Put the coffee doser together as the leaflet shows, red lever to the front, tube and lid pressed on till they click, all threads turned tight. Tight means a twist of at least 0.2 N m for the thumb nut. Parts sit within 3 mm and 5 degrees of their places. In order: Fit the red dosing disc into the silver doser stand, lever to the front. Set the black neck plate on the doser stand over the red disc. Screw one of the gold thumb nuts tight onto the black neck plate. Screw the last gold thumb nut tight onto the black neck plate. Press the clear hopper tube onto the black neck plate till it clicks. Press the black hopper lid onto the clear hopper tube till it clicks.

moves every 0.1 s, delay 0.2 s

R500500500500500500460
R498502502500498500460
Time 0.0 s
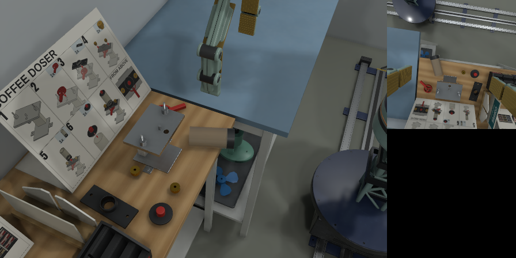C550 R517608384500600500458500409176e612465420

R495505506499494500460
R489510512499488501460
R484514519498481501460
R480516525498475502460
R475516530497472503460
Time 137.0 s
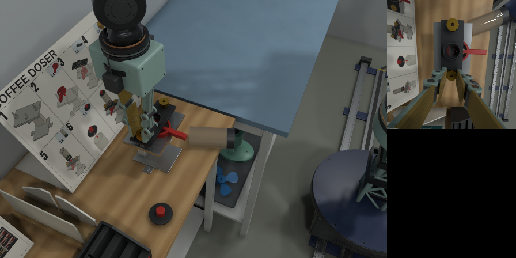C550 R469662387500600500581500441024e560507413

R499500500500542500500
R499500500500541500500
R499500500500541501500
R499500500500542501500
R499500500500542500500
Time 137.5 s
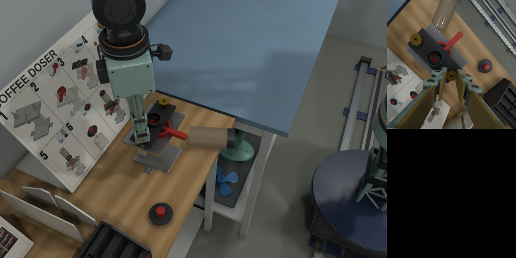C550 R469662387501600500516500401024e560507413

R499500500500541500500
R499500500500541500500
R499500500500542500500
R499500500500542500500
R499500500500541500500
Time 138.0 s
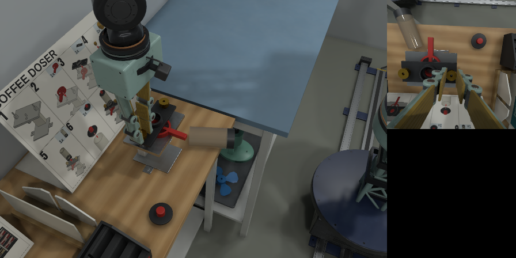C550 R469662387500600500443500418024e560507413

R499500500500541500500
R499500501500542500500
R500500500500542500500
R500500500500541500500
R500500500500541500500
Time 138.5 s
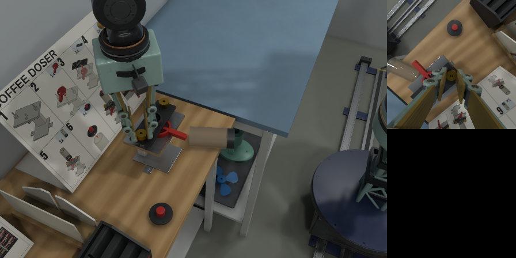C550 R469662387500600500402500482024e560507413

R500500501500542500500
R500500501500543500500
R500500500500537500500
R499500500500522500500
hold
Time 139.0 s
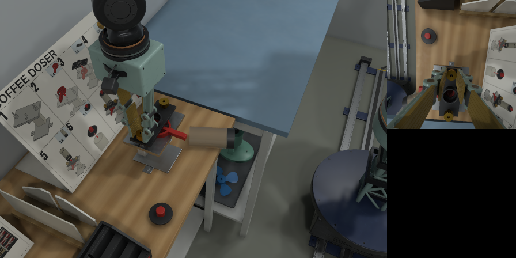C550 R469662387500600500417500555025e560507413

hold
R500500500500511500500
R500500500500521500500
R500500500500517500500
hold
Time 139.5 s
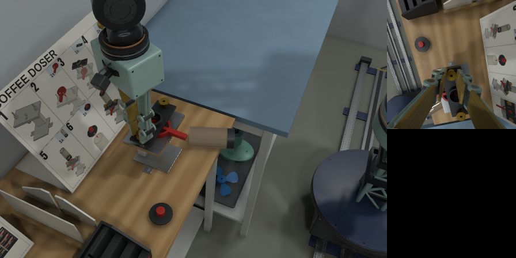C550 R469662387500600500433500574024e560507413

hold
hold
R500500500500501500510
hold
hold
hold
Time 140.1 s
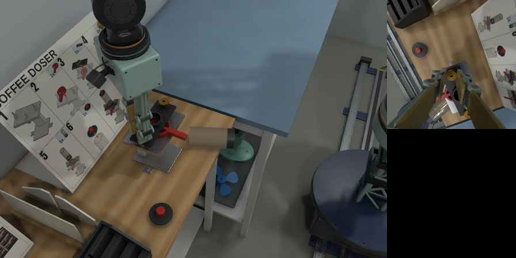C550 R469662387500600500444500583024e560507413

hold
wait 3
R500495500
R501490501500499500500
R505486504500493500500
R510486508500487499500
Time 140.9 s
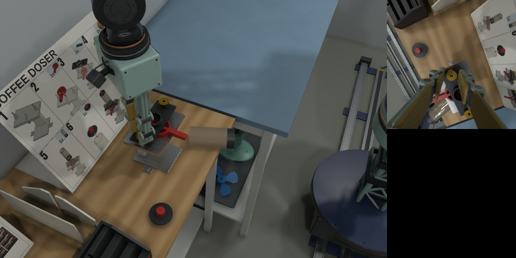C550 R469661387500600500445500584034e560507413

R517489512500479498500
R522493515499473497540
R524496517499469496540
R525496518499469495540
R525497517499469495538
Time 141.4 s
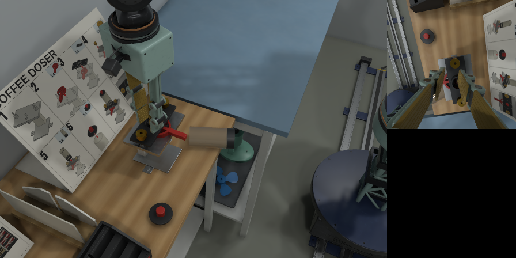C550 R476655392502600499423502564034e566500417

R525496518498469496500
R525496518497468496500
R525496517497468495500
R525496517497469495500
R524498517497469495500
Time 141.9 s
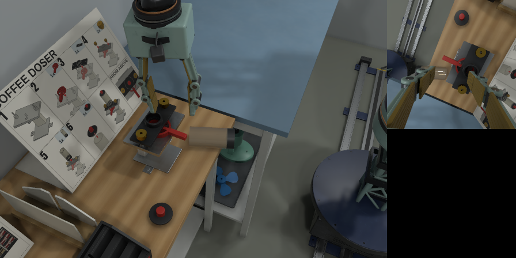C550 R489653401508600499401508510082e571493422

R522500516497469496500
R521505513496469496500
R517514508496469496500
R512523505495468495500
R509528501495468495500
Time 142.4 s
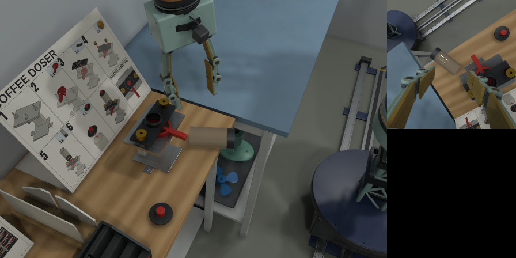C550 R502653409514599498412511453082e575489427

R508530500494468496500
R509530499493469497500
R508531500493469497500
R509531500493471497500
R508529499494476498500
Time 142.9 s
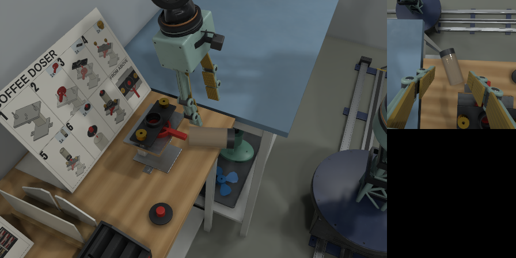C550 R507667410522598498455508411082e566497426

R508526500496484499500
R506521500497491500500
R504513500
R501505500
hold
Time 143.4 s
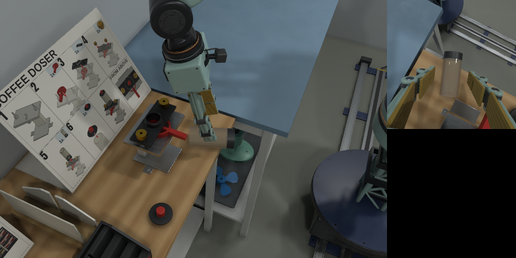C550 R511682410526596498492500400082e559506425

hold
R501505500
R503510500
R504515499500499500500
R506517499
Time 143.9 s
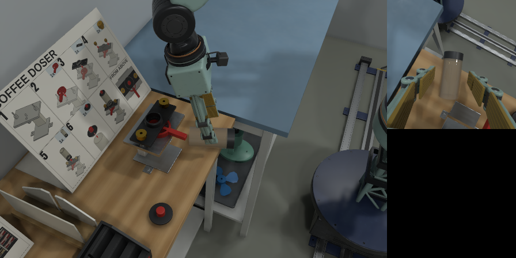C550 R512684410526597498492500400082e558507425

R506518499
R505516500
R504514500
R503513500
R503511500
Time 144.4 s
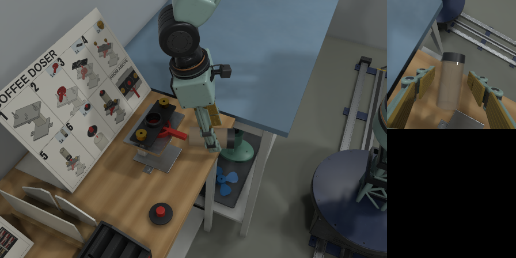C550 R514693410526597498493500400082e555511423

R502508500
hold
R500501500
R500499500500500500464
R500500500
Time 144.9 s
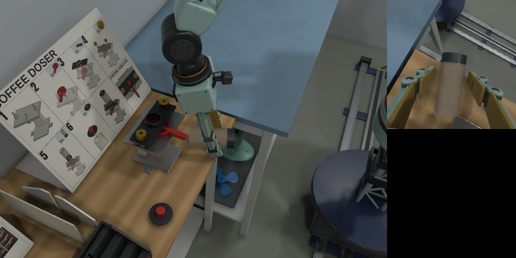C550 R515698410526597498493500400082e552514423

hold
hold
hold
hold
hold
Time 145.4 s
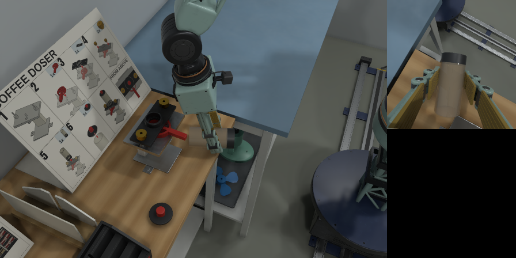C550 R515697410526597498493500400056e553514423

hold
R500495500
R500489500501501500500
R500480500504503501500
R500475500508505501500
R501471500513508502500
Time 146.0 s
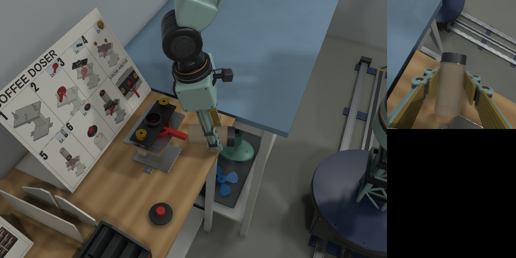C550 R515694410526597499492501400056e554513423

R500470500517511503500
R500469500519513504500
R499468500520513505500
R499467500521513506500
R498466500522514508500
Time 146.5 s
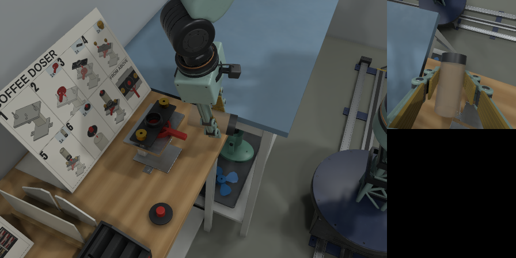C550 R515679410521596518472523407056e563503415

R492468498523515510500
R484471496524515512500
R474475493526515514500
R466478490526515517500
R461479488527514520500
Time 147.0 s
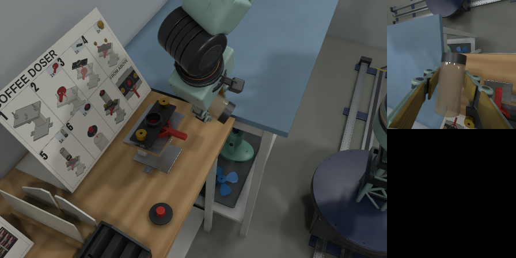C550 R511662409514587547443546432056e571499402

R460479489527513522500
R460479489526511524500
R460479489525510526500
R461480489524508527500
R463484489524506528500
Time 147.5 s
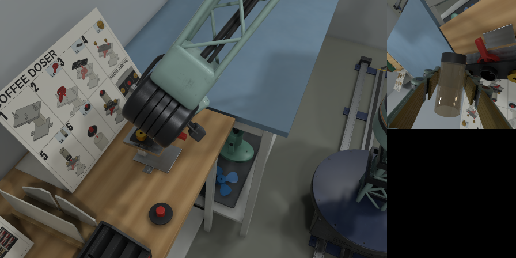C550 R491650404505563577413541472056e565517383

R471495491523504526500
R480507493520501524500
R490516497515499517500
R497518500510499510500
R500514500504499505500
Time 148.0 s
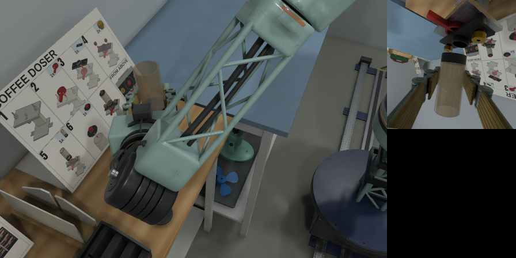C550 R475647399494532594400505492056e557541369

R500507499
R500502500499500500500
hold
hold
hold
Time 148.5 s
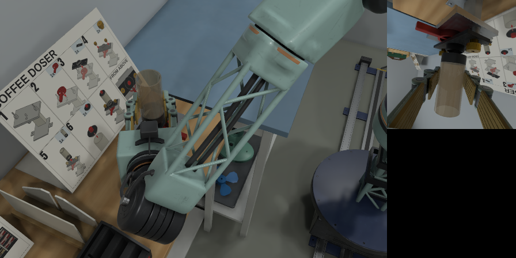C550 R475652400491526596400499491056e555549365

R500501500
R500502500
R500505500
R500507500
R500509500
R500509500
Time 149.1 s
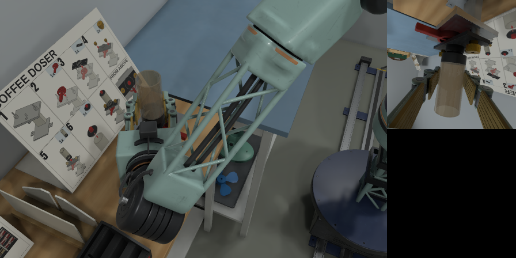C550 R475653400491526596400499491056e555550365

R500509500
R500509500
R500508500
R500508500
hold
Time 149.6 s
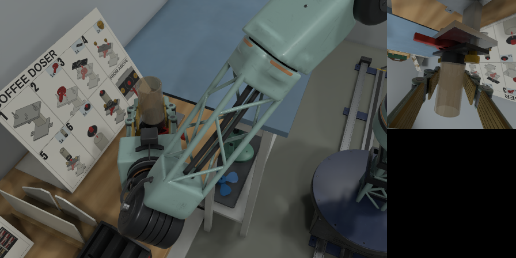C550 R475657400491526596400499491056e554554364

R500508501
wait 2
R500505500
R500503499
R500500499
R500498499
hold
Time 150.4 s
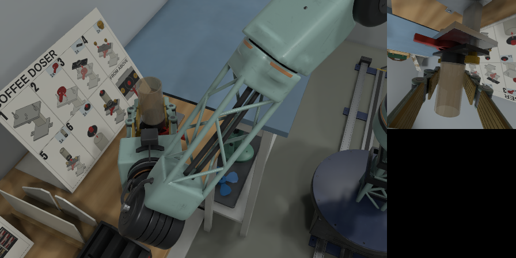C550 R475657400491526596400500491056e554554364

hold
R500499499
R501500499
hold
hold
R500501499499500500520
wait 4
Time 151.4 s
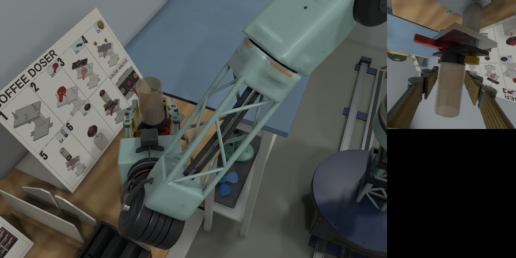C550 R475658399491526596400500491073e554554364

hold
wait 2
R501498494
R502496486
R503493474
R503490467499500500500
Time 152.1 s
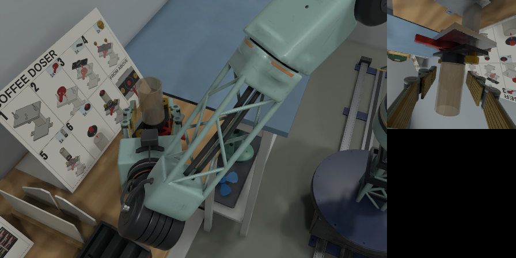C550 R475657398491527596400500491076e554553364

R503486467495500499500
R504485471488500499500
R503495476479500498500
R502508478471500497464
R502524477466500496500
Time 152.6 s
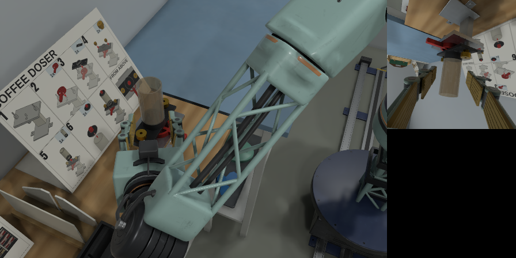C550 R477651382491537592400499491076e559550358

R502534474463500496500
R502540472462500496500
R503540471462500496500
R503538471462500496500
R502538472462500496500
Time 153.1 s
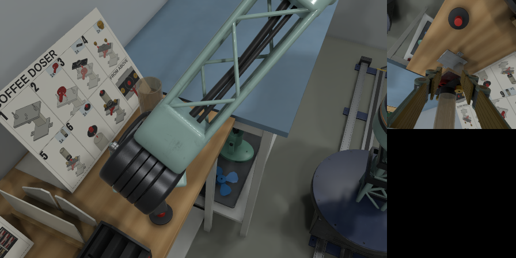C550 R478667368495581558400500491042e563530369

R502536476464501496500
R501534480469501497500
R500528487478500498500
R499521494486500499500
R500513498
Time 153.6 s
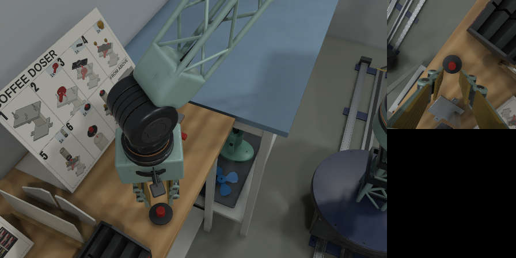C550 R479686355499600509400500491040e559523385

R500507500
hold
hold
hold
hold
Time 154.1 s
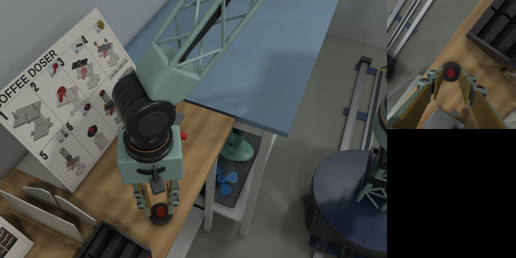C550 R479691354500600501400500491040e556524389

R501504501
R501507501
R501510500
R501510500
R501509500
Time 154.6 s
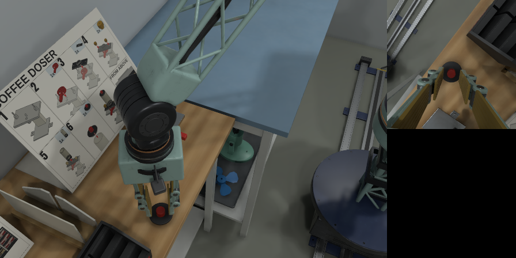C550 R479693354500600500400500491040e556525389

R500506500
hold
R500500500
R500500500500500500470
R500500500
hold
